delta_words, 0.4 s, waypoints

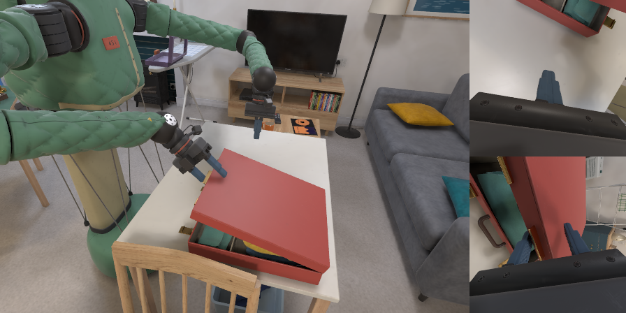R -40 491 599, 70 69 -17, 67 -72 -16, 56. L 101 497 868, -7 95 -31, -100 -5 7, 0. Base. Camera 668, 2 57 82, 100 -3 0

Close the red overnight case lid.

R left 15 down 30 away 3 tipright 1 close 1 L right 0 B500500500
